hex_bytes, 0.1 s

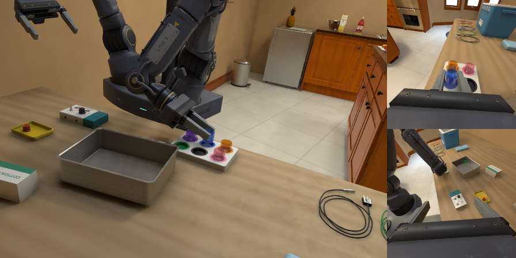R -387 152 899, 68 56 -47, -63 11 -77, 110. L 74 331 702, 85 42 -32, -35 0 -94, 29. Camera 1202, 5 42 91, 99 -11 0

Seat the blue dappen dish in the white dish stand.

8008008008008008000007EF7FC808800800800CA6
